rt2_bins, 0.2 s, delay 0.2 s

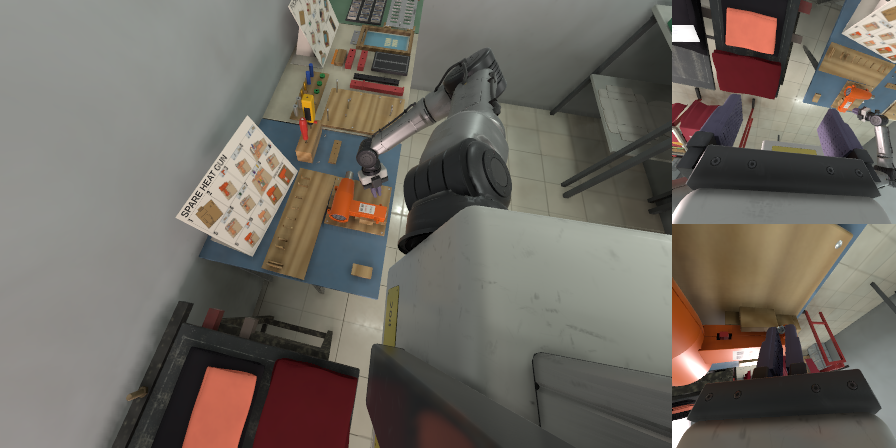R 92 -512 942, -33 28 -90, -86 -48 17, 8. L 454 118 1521, 0 0 -100, 0 -100 0, 94. Base. Head -80 69. Camera 170 -55 1710, 6 -36 -93, -98 -17 0

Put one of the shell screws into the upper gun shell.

0 123 148 131 82 111 112 241 128 128 128 128 128 128 0 128 128 128 128 128
